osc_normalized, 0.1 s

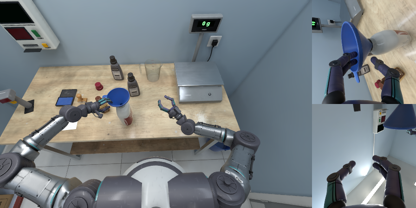R 395 -50 279, 72 64 26, -67 74 0, 30, tips 0 -21 96, 8 20 97, -8 20 97. L 393 211 256, 55 -61 -57, -40 41 -82, 23, tips 0 18 96, 8 -17 97, -8 -17 97. Camera 49 -3 818, 52 -2 -86, -4 -100 0

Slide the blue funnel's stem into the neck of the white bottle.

[0.000, 0.000, 0.000, 0.000, 0.000, 0.000, 0.29, 0.000, 0.000, 0.000, 0.000, 0.000, 0.000, 0.000, 0.000, 0.000, -0.044, 0.049, 0.063, 0.000, 0.000, 0.000, 0.28, 0.000, 0.000, 0.000, 0.000, 0.000, 0.000, 0.000, 0.000, 0.000]
